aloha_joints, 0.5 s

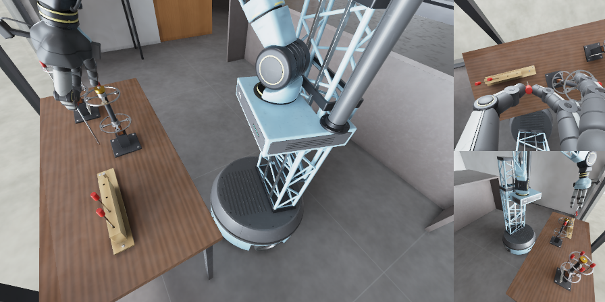R joints 55 37 87 116 123 -57 -34, 664 96 1105, 32 0 -95, 2 -100 1, 9, tips 0 -18 175, 30 95 176, 0 13 178, -30 96 176. Torso joints 471. Base. Camera 396 605 1422, -18 -64 -75, -98 21 5
[0.952, 0.639, 1.521, 2.022, 2.146, -0.992, -0.587, 0.06, 0.000, -0.018, 0.175, 0.030, 0.095, 0.176, 0.000, 0.013, 0.178, -0.030, 0.096, 0.176, 0.471, 0.000, 0.000, 0.000]

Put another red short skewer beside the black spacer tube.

[1.151, 0.504, 1.588, 1.959, 2.283, -1.097, -0.456, 0.00, 0.000, -0.010, 0.172, 0.030, 0.095, 0.176, 0.000, 0.000, 0.172, -0.030, 0.095, 0.176, 0.472, 0.000, 0.000, 0.000]
